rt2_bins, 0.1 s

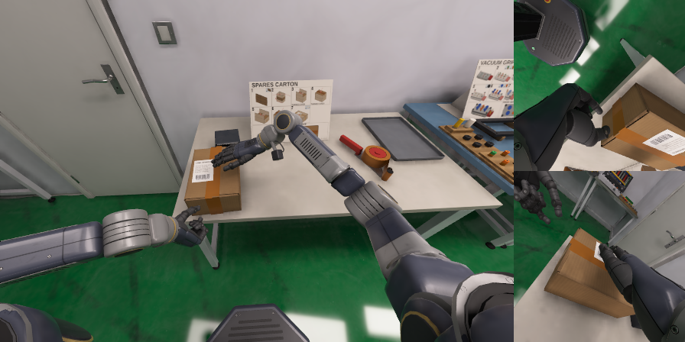R 563 24 899, 1 14 -99, 8 99 14, 30, tips 55 104 74, 27 143 97, 5 153 102, -18 145 98, -40 123 85. L 398 159 887, 86 -32 -39, 42 4 91, 13, tips 15 -27 125, 15 -67 125, 6 -43 74, -10 -40 66, -22 -39 59. Base. Head -3 47. Camera 113 -3 1381, 68 -4 -73, -5 -100 0

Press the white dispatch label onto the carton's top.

0 124 140 117 128 128 128 176 128 128 128 128 128 128 128 128 128 128 128 128 128 128 128 128 128 128 128 128 128 221 128 128 128 128 128 128 128 128 128 128 128 128 128 128 128 128 128 128 128 128
